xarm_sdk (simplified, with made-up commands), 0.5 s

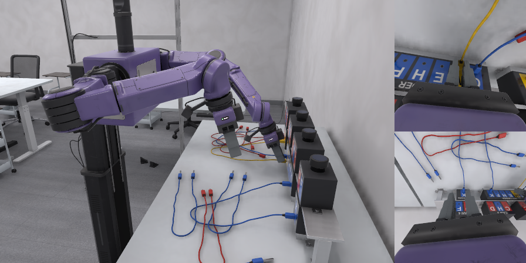R 503 -375 1115, 29 7 -96, -24 97 0, 26. L 657 24 908, 44 0 -90, 0 100 0, 13. Base. Camera 561 -1086 1446, -20 91 -37, 98 21 -1
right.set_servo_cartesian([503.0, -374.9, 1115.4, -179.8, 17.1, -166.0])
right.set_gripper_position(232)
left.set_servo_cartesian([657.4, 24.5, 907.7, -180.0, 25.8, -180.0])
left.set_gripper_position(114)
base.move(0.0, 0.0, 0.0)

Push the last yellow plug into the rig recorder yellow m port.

right.set_servo_cartesian([505.4, -375.3, 1114.3, -179.8, 17.0, -166.0])
left.set_servo_cartesian([678.9, 24.3, 907.5, -179.8, 26.5, -180.0])
left.set_gripper_position(0)
base.move(0.1, 0.0, 0.0)
